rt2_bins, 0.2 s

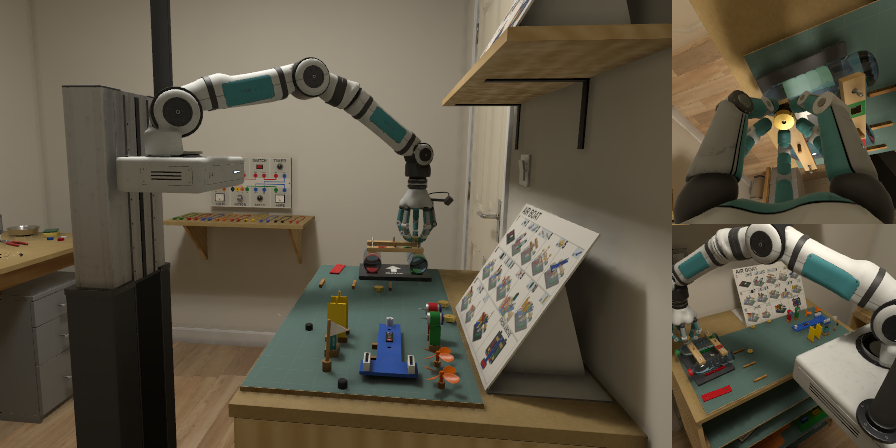R 665 346 981, 0 -1 -100, -96 -29 0, 32, tips 0 -24 147, 23 -7 147, 14 20 146, -14 20 147, -23 -8 146. Base. Camera 600 -1149 1245, -12 98 -15, 99 12 1

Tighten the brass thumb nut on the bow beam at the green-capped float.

0 128 128 128 128 128 128 203 128 128 128 128 128 128 128 128 128 128 128 128 128 128 128 128 128 128
